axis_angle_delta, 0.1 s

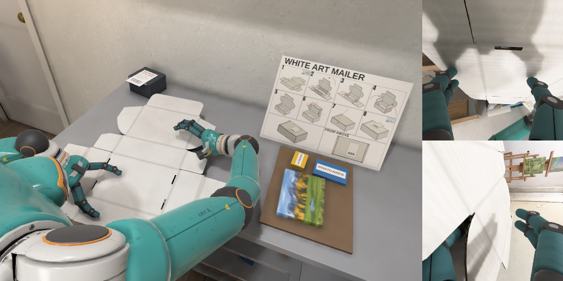R 605 -79 860, 15 93 -32, 4 32 95, 80, tips 0 -49 145, 12 48 147, -12 48 147. L 344 51 812, 23 -57 -79, 97 7 24, 123, tips 0 70 145, 12 -69 146, -12 -69 146. Base. Camera -47 -401 1503, 71 24 -67, 37 -93 5

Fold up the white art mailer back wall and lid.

right position: -0.1 0.0 0.0; rotation: -0.14 -0.86 0.49 2.1; gripper: 8.0; thumb: 0.0 0.0 0.0; index: 0.0 0.0 0.0; middle: 0.0 0.0 0.0
left position: 0.1 0.0 -0.2; rotation: -0.04 1.00 0.00 2.8; gripper: 12.2; thumb: 0.0 0.0 0.0; index: 0.0 0.1 0.1
base: 0.0 0.0 0.0
